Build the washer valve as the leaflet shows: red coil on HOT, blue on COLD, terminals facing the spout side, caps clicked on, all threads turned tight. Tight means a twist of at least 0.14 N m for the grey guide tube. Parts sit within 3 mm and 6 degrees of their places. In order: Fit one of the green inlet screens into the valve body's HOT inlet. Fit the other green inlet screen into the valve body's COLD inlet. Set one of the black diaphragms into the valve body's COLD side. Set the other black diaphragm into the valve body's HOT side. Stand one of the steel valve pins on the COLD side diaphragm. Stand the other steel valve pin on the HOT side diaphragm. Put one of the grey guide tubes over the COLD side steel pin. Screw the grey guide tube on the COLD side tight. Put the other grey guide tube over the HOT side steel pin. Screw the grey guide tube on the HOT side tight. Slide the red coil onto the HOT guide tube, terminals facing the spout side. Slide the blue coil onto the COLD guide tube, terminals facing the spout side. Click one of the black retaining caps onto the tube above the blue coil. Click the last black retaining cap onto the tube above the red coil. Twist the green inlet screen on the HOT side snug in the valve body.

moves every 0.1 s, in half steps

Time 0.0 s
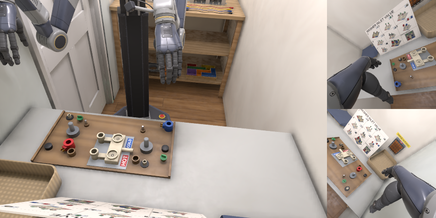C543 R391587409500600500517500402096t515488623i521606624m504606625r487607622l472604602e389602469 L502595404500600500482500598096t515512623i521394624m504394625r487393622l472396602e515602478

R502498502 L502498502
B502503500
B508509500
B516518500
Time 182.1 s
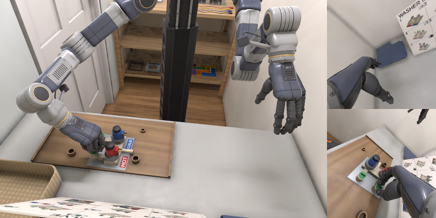C543 R447647365500600500600500493013t515533625i524560626m507563625r490540566l479539560e425597439 L574599358498600499485501599096t515512623i521394624m504394625r487393622l472396602e581608432

R510498499500512500500t500506500i500494500m500495500
R508500499500512500500t500506500i500494500m500495500
Rt500506499i500494499m500495500
R502500502500504500500t500502499m500495500
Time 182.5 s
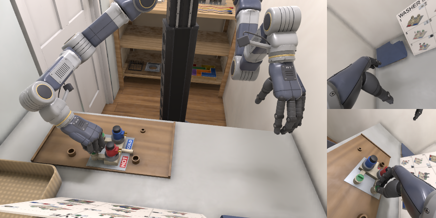C543 R448647364500600500599500485001t515538625i524553626m507555625r490540566l479539560e426598440 L574599358498600499485501599096t515512623i521394624m504394625r487393622l472396602e581608432

Rt500504499i499498500m500497500
Rt501508497i499497499m499499499r500500499l500500499
Rt501511497r500500497l501500497
hold
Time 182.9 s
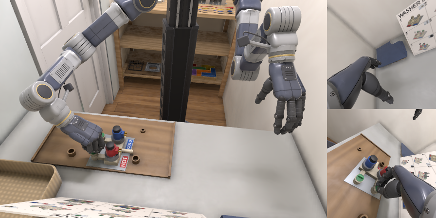C543 R448647364500600500599500484000t515539625i524552626m506554625r490540564l479539558e426598441 L574599358498600499485501599096t515512623i521394624m504394625r487393622l472396602e581608432

Ri499497499m500498499r500500497l501500497
Rt501508498r500500497l500500498
R504498500l500500498
Rr500501497l500501498
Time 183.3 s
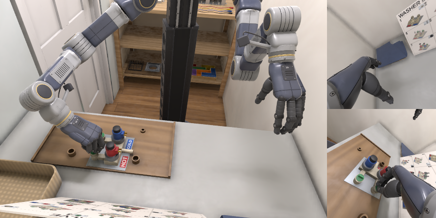C543 R448647364500600500599500484000t515540625i524552626m506554625r490540561l479539555e425598441 L574598358498600498485501599096t515512623i521394624m504394625r487393622l472396602e581608432

hold
Rt500504499i499498499m500499499r500500499
Rt500499500i500501500m500501500r500499501l500499501
Rt500498500i500502500m500502500
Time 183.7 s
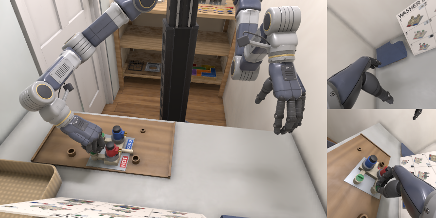C543 R448647364500600500599500484001t515538625i524553626m506555625r491540560l479540555e425598440 L574599358498600499485501599096t515512623i521394624m504394625r487393622l472396602e581608432

Rt500497500i500503500m500503500r500500501
Rt500497500i500504500m500504500
R500498500t500493499i500509500m500508500r500500502l500500502
Rr500500503
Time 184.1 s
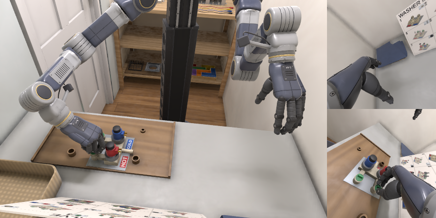C543 R448647364500600500599500484011t515533625i524559625m506560625r491540562l478539556e426598440 L574599358498600499485501599096t515512623i521394624m504394625r487393622l472396602e581608432

R502496500t500496500m500507501r499501503
Rt500499500m500506501r499500503l501500502
Rr500500502
Rm500505501r500500502l500500502
Rt500501500
Rm501505501l500500501
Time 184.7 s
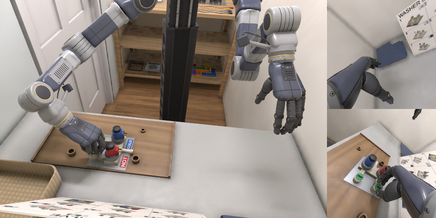C543 R447647363500600500599500484017t515531625i524563626m506563625r490540565l479539559e426598440 L574599358498600499485501599096t515512623i521394624m504394625r487393622l472396602e581608432

R502498504
R498500504498496502500
R496500504498494502500
R497498506
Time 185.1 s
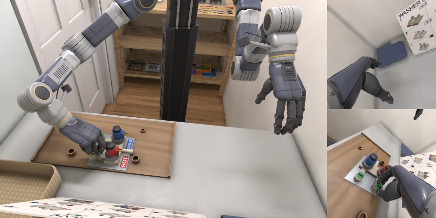C543 R447647363500600499599500486018t515532625i524563626m507567626r490540566l478539559e426598440 L575599358498600499485501599096t515512623i521394624m504394625r487393622l472396602e581608432

R496498504500498500500m501500500
Rm500499500
R498498502m500496500
Rm499496500
